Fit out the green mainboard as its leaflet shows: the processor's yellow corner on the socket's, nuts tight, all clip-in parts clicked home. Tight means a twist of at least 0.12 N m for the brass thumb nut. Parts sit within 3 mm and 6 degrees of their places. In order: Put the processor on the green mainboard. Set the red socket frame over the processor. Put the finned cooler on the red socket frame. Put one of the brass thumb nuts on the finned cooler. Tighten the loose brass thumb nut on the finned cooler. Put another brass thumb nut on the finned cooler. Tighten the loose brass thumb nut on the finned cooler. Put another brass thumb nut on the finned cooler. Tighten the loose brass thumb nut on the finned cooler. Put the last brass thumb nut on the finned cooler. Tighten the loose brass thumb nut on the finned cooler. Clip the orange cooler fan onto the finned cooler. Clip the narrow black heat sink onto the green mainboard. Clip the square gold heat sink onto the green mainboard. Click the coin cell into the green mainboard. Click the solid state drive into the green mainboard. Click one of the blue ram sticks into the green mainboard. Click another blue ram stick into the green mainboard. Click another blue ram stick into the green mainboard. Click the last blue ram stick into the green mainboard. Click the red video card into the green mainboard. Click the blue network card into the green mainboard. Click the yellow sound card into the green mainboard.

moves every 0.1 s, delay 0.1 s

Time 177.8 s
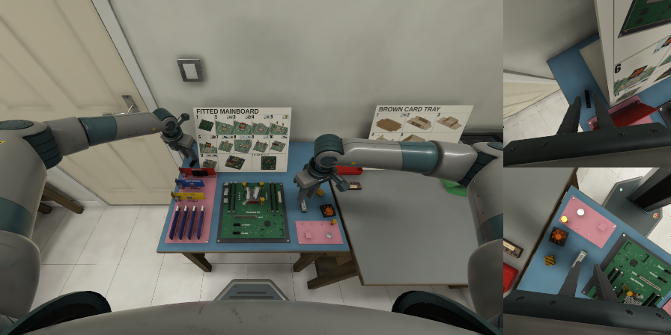C552 R556658334500600501416500445031e638578307 L428671399507598520594500466029e378572321 E500552

R553507470499446500500
R551509470500451500500
R547510472500457500500
R537512477500470500500
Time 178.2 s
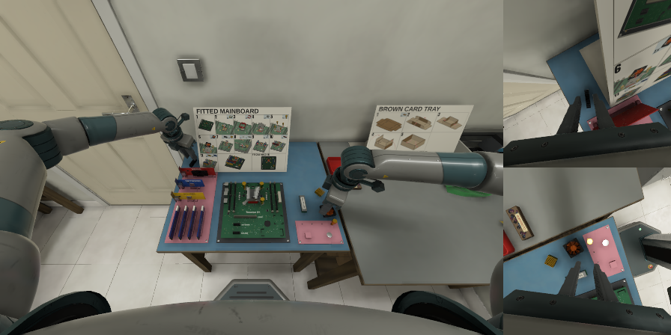C552 R573660325500600500461500408031e651572292 L428670399507598520594500466029e378572321 E500552

R527512484500482500500
R515509490
R507505495500497499500
hold
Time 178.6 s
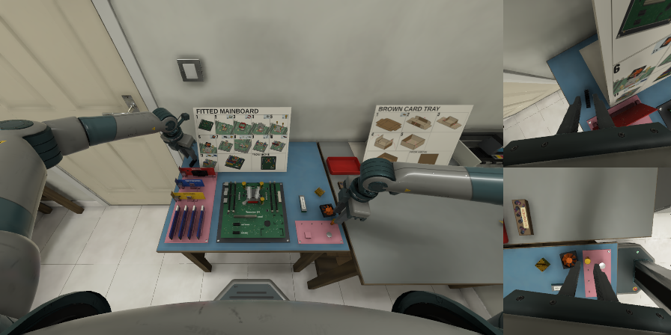C552 R581664320499600500481500402031e655571286 L428670399507598520594500466029e378572321 E500552

hold
hold
hold
hold
R499499500
